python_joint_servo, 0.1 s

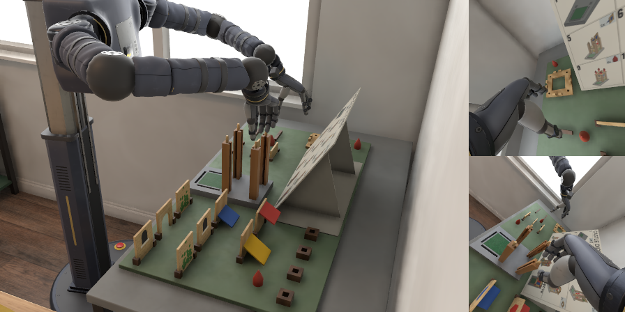R joints 97 54 -103 96 123 -56 -54, 522 -185 249, 2 2 -100, 10 99 2, 30, tips 15 24 124, 21 69 126, 4 69 125, -13 69 122, -28 72 109. L joints 64 47 -77 99 37 -72 73, 600 240 134, 0 -1 -100, -97 -26 0, 88, tips 15 5 125, 21 -97 127, 4 -99 125, -12 -100 122, -28 -100 105. Torso joints 761. Base. Camera 648 -1292 784, -14 87 -48, 99 17 2
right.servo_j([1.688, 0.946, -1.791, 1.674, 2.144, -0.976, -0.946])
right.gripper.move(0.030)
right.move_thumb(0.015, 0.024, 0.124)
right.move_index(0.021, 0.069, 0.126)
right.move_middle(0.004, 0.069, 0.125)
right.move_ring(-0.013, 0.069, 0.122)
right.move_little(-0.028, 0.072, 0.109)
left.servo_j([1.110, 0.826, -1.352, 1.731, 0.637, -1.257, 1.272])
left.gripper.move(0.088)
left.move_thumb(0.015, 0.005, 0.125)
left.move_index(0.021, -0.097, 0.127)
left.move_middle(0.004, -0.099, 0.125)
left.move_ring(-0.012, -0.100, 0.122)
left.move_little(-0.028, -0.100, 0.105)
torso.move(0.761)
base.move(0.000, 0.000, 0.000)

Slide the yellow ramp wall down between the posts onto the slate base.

right.servo_j([1.642, 0.932, -1.747, 1.569, 2.214, -1.123, -1.165])
right.gripper.move(0.022)
right.move_thumb(0.015, 0.028, 0.124)
right.move_index(0.021, 0.063, 0.126)
right.move_middle(0.004, 0.064, 0.125)
right.move_ring(-0.013, 0.064, 0.122)
right.move_little(-0.028, 0.067, 0.109)
left.servo_j([1.109, 0.826, -1.352, 1.730, 0.637, -1.255, 1.272])
left.gripper.move(0.089)
left.move_thumb(0.015, 0.006, 0.125)
left.move_index(0.021, -0.101, 0.125)
left.move_middle(0.004, -0.100, 0.125)
left.move_ring(-0.012, -0.101, 0.122)
